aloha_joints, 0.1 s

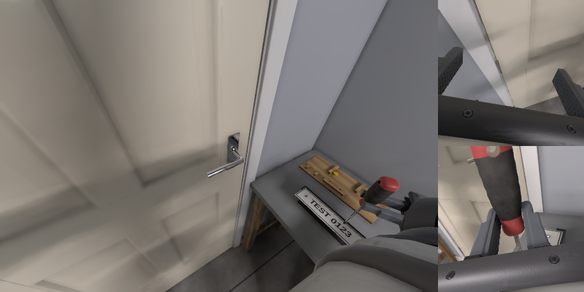R joints -53 15 66 98 -41 90 -96, 144 -453 1006, 84 54 -6, 54 -84 0, 27. L joints 97 134 -44 121 -51 79 -29, 222 445 1327, 83 -15 -54, -34 -90 -28, 110. Torso joints 485. Base. Head -26 41. Camera 116 -37 1366, 68 -33 -66, -44 -90 0
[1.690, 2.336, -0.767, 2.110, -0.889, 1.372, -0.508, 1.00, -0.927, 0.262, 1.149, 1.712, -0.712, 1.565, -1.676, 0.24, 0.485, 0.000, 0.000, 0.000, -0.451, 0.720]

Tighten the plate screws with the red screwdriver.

[1.691, 2.337, -0.768, 2.111, -0.891, 1.371, -0.509, 1.00, -0.939, 0.396, 1.125, 1.515, -0.685, 1.840, -1.766, 0.00, 0.485, 0.000, 0.000, 0.000, -0.449, 0.719]
